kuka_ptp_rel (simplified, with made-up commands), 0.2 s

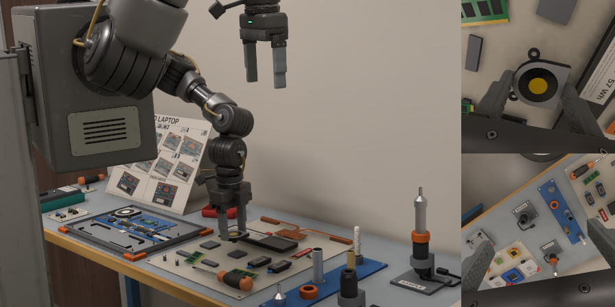R joints 152 12 -126 129 -38 37 -156, 370 -115 1291, 0 0 -100, 0 100 0, 110. L joints 72 36 -110 102 -62 -21 89, 435 260 862, 0 0 -100, 90 44 0, 57. Torso joints 881. Base. Camera -190 -1300 1457, 37 90 -23, 92 -39 -6

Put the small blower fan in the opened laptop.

R: PTP_REL {A1 -0.04, A2 0.17, A3 -0.14, A4 0.08, A5 -0.02, A6 -0.10, A7 -0.17}
L: PTP_REL {A1 0.28, A2 5.90, A3 -1.60, A4 2.03, A5 2.37, A6 -0.20, A7 -5.62}
L: GRIP(53.0)
